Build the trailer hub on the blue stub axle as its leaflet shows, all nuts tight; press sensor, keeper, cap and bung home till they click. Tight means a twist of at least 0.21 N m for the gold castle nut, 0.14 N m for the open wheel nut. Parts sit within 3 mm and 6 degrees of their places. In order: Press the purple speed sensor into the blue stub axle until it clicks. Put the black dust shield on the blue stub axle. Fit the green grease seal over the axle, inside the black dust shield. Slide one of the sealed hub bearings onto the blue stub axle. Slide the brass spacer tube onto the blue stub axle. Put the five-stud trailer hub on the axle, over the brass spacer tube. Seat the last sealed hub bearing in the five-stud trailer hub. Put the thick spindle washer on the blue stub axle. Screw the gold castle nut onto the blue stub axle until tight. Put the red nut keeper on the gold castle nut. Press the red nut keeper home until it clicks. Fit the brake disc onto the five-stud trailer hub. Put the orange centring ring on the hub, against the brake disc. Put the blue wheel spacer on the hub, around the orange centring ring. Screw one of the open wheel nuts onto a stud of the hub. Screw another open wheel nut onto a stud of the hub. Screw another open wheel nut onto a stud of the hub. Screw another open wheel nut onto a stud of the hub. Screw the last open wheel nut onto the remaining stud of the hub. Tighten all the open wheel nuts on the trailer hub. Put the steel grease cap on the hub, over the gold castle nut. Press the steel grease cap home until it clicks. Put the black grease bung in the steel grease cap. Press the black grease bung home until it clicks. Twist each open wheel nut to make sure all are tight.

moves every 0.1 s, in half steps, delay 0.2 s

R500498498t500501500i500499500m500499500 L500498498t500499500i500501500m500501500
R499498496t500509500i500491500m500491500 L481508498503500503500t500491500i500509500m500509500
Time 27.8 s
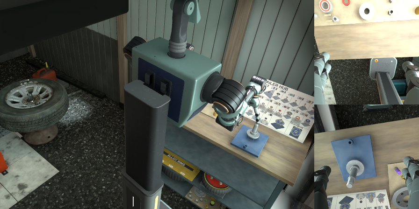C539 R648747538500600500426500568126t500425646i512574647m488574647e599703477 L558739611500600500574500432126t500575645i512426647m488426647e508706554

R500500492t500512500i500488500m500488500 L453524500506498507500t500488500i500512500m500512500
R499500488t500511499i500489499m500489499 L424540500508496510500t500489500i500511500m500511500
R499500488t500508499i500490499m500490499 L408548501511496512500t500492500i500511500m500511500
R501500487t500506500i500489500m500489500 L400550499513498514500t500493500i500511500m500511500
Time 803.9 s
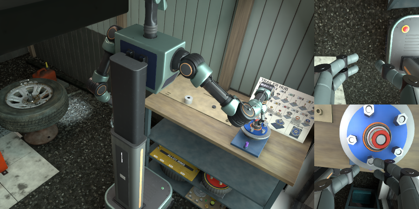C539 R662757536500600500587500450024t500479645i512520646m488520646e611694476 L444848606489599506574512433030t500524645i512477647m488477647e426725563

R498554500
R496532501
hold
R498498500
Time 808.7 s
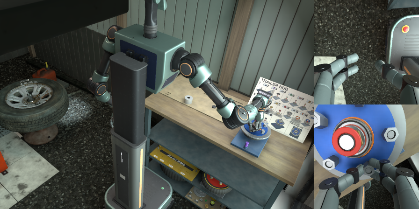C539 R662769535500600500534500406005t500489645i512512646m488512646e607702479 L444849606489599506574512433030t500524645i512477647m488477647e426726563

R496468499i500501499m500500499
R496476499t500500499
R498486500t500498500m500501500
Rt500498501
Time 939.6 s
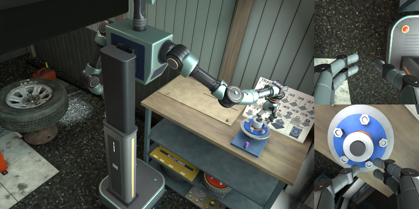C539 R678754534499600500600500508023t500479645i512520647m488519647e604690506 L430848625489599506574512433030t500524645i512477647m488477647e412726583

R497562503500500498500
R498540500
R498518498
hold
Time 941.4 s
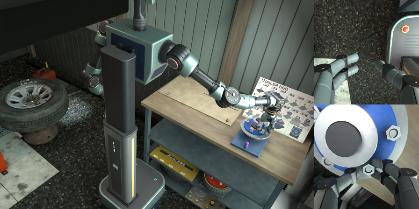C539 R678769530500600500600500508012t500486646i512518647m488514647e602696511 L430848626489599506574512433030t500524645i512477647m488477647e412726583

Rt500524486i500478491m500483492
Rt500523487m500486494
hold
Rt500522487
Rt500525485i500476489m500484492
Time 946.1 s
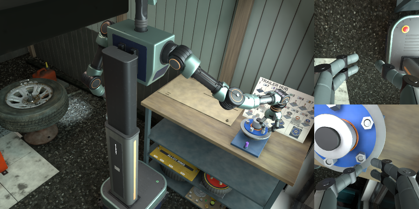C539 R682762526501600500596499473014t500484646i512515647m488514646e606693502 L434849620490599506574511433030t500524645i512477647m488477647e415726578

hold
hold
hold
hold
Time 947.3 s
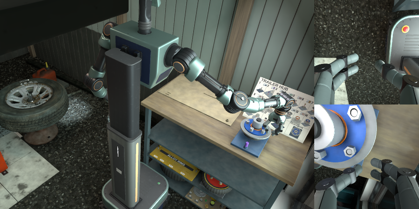C539 R685763522500600500596500473014t500484646i512515647m488515646e610693498 L437849617490599506574512433030t500524645i512477647m488477647e419726574

R509496531500446500500
R510494537500438498500m500501500
R508494539500432498500
R508494535500430500500
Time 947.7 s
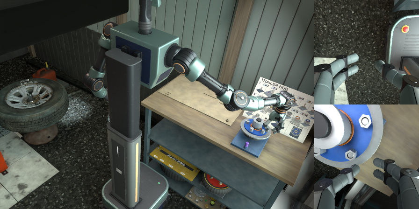C539 R687763527500600500600500504024t500479646i512520647m488520647e611694503 L437848617489599506574512433030t500524645i512477647m488477647e419726574

R505494532500432500500
R501496533500432500500
R499498531500432498500
R495498532500430500500
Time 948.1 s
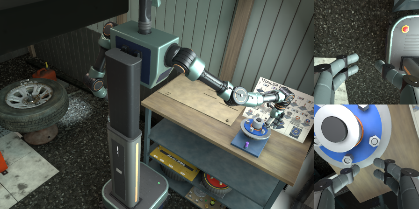C539 R689762534500600500586500551024t500479646i512520647m488520647e613695512 L437848617489599506574512433030t500524645i512477647m488477647e419725574

R491498533500430500500
R488500531500432500500
R489500527500432498500
R491506523500438498500
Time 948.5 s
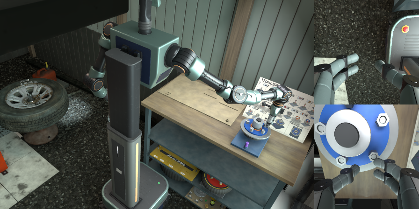C539 R688763541500600500551500586024t500479646i512520647m488520647e613695517 L437848617489599506574512433030t500524645i512477647m488477647e419725574

R493526514500462500500
R495538507
R495528503
hold
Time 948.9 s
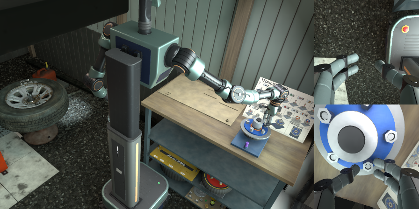C539 R687766545500600500518500598024t500479646i512520647m488520647e612697520 L437848617489599506574512433030t500524645i512477647m488477647e419726574

hold
R498496498
hold
hold
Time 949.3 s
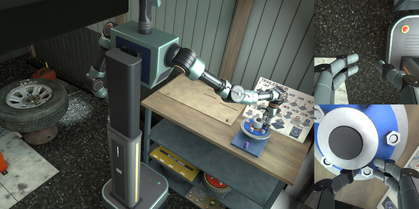C539 R687769545500600500518500598024t500479646i512520647m488520647e612698522 L437848617489599506574512433030t500524645i512477647m488477647e419725574

R502498498
R505496493
hold
hold
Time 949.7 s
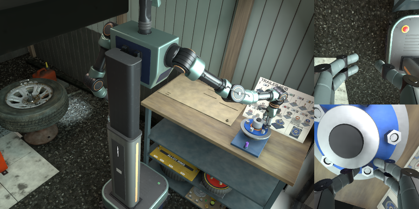C539 R688769545500600500519500598024t500479646i512520647m488520647e612697522 L437848617489599506574512433030t500524645i512477647m488477647e419725574

R498498498
hold
hold
Rt500504500i500495500m500496500
Rt500505500i500494500m500495500
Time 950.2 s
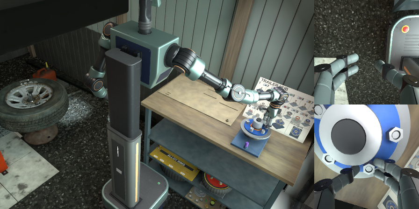C539 R688769544500600500519500598024t500479646i512520647m488520647e613696523 L437848617489599506574512433030t500524645i512477647m488477647e419725574

Rt500505500i500497500m500495500
Rt500505500i500500499m500495500
R498496498500498500500t500505500i500501499m500495500
Rt500505498i500494498m500497499
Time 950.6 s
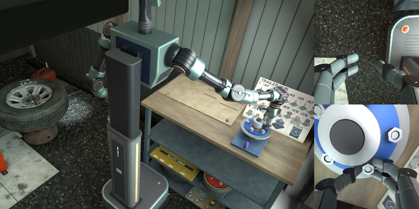C539 R688769545500600500519500598016t500484646i512518647m488515647e613696523 L437848617489599506574512433030t500524645i512477647m488477647e419725574

Rt500513494i500485496m500491496
Rt500521489i500478492m500485493
Rt500524486i500476490m500483492
Ri500479491
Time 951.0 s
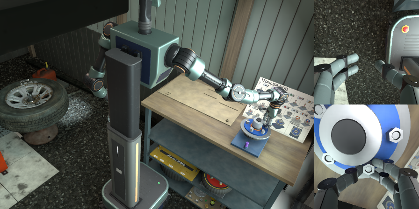C539 R688769545500600500518500598009t500487645i512517647m488510645e613696523 L437848617489599506574512433030t500524645i512477647m488477647e419725574

Rt500523487i500478491m500485493
Rt500524486i500477490m500484492
R498496498500502500500t500526484i500474488m500482491
R498496498500510500500t500523486i500476489m500484492
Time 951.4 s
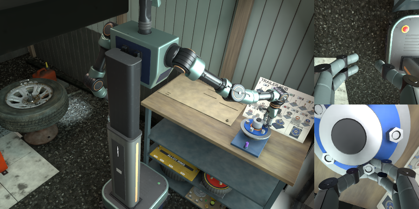C539 R688769544500600500518500598003t500490644i512515647m488507644e613696523 L437848617489599506574512433030t500524645i512477647m488477647e419725574

R498496498500520500500t500520489i500479491m500487494
R498496498498524500500t500523487i500477489m500484492
R498496500498526500500t500526485i500475488m500482491
R496496501498528500500t500528482i500473486m500480489
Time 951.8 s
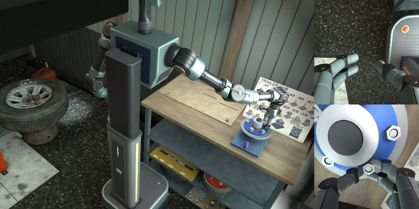C539 R688769544500600501526499596004t500490644i512514647m488508645e613696522 L437848617489599506574512433030t500524645i512477647m488477647e419725574

R496496501500526500500i500474487m500481490
R496496501500526500500t500527483
R496496501500526500500
R496496501500528500500
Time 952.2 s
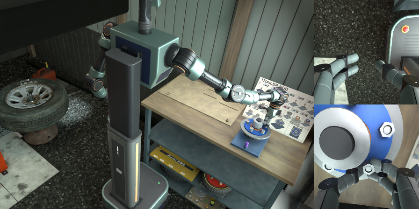C539 R688769544500600500543500590005t500489644i512515647m488508645e613697522 L437848617489599506574512433030t500524645i512477647m488477647e419726574

R496496501500526500500t500528483i500474487m500481490
R496496501498516500500
hold
R497496503500502500500t500525484i500472486m500494497
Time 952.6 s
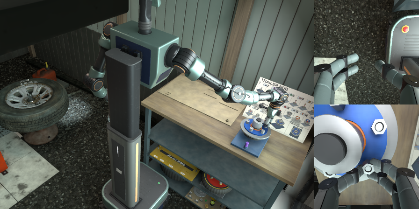C539 R688769544500600500558499581002t500490644i512515647m488505644e612697521 L437848617489599506574512433030t500524645i512477647m488477647e419726574

Rt500524486i500473487m500501501
Rt500523487i500474488m500503502
Rt500517491i500479491
R498490502t500504498i500493498m500499500
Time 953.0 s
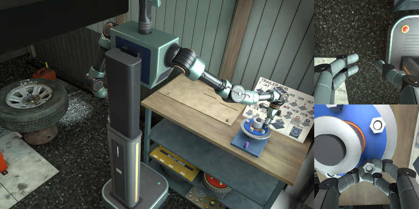C539 R688769544500600500560500580000t500492643i512516647m488498640e612697521 L437848617489599506574512433030t500524645i512477647m488477647e419725574

R498482502t500497501i500501500m500499499
R498474502t500497500i500502500m500501499
R496470501t500497500
R494474499
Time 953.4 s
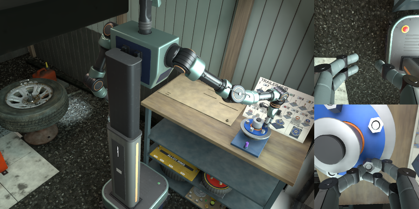C539 R688767544500600500560500580001t500489644i512517647m488498640e612697521 L437848617489599506574512433030t500524645i512477647m488477647e419726574

R495480497t500498501i500499500m500507503
R498488498t500497501i500497500m500511505
Rt500497501i500497499m500512505
R498496498m500509504
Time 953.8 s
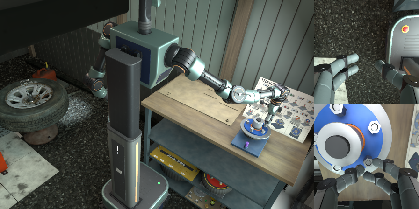C539 R688763544500600500559500580006t500487644i512518647m488502641e612697519 L437848617489599506574512433030t500524645i512477647m488477647e419725574

Rt500498501m500506502
R496492499t500495501i500503500m500508501
R496472499t500494500i500505500m500507500
R496450501500502500500
